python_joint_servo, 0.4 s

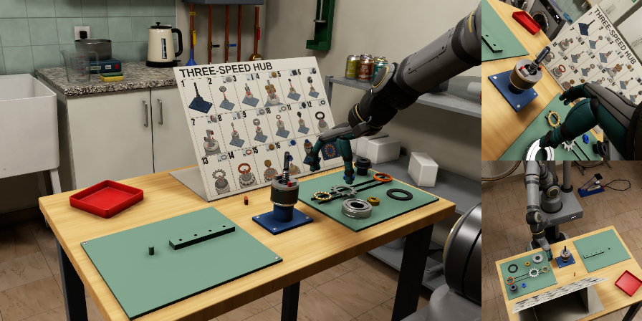R joints -94 -16 -121 114 16 27 -50, 465 -163 88, 1 -1 -100, 99 11 0, 70, tips 12 -2 105, 20 80 105, 6 81 105. Torso joints 530. Base. Camera -108 461 422, 76 -54 -36, -57 -82 3
arm.servo_j([-1.649, -0.285, -2.105, 1.994, 0.275, 0.476, -0.873])
arm.gripper.move(0.070)
arm.move_thumb(0.012, -0.002, 0.105)
arm.move_index(0.020, 0.080, 0.105)
arm.move_middle(0.006, 0.081, 0.105)
torso.move(0.530)
base.move(0.000, 0.000, 0.000)

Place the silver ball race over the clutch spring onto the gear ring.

arm.servo_j([-1.545, -0.384, -2.155, 2.061, 0.276, 0.372, -0.968])
arm.gripper.move(0.069)
arm.move_index(0.020, 0.081, 0.105)
arm.move_middle(0.005, 0.081, 0.105)
